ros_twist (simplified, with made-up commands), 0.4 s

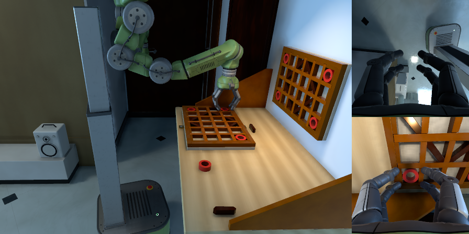R 448 -288 43, 1 2 -100, -97 26 0, 45, tips 19 -30 147, 18 31 146, -18 30 146, -18 -30 146. L 205 480 57, 1 0 -100, -18 -98 0, 30, tips 18 23 147, 18 -23 147, -18 -23 147, -18 23 147. Base. Camera -60 -1153 445, 27 86 -43, 96 -29 1

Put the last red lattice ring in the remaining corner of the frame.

right_twist: {linear: {x: -0.019, y: -0.045, z: 0.023}, angular: {x: 0.00, y: 0.00, z: -0.13}}
right_gripper: {position: 0.038}
right_thumb: {thumb_x: 0.000, thumb_y: 0.015, thumb_z: 0.000}
right_index: {index_x: 0.000, index_y: -0.011, index_z: 0.000}
right_middle: {middle_x: 0.000, middle_y: -0.010, middle_z: 0.000}
right_ring: {ring_x: 0.000, ring_y: 0.015, ring_z: 0.000}
left_twist: {linear: {x: 0.000, y: 0.000, z: 0.000}, angular: {x: 0.00, y: 0.00, z: 0.00}}
left_gripper: {position: 0.030}
left_thumb: {thumb_x: 0.000, thumb_y: 0.000, thumb_z: 0.000}
left_index: {index_x: 0.000, index_y: 0.000, index_z: 0.000}
left_middle: {middle_x: 0.000, middle_y: 0.000, middle_z: 0.000}
left_ring: {ring_x: 0.000, ring_y: 0.000, ring_z: 0.000}
cmd_vel: {linear: {x: 0.000, y: 0.000}, angular: {z: 0.000}}
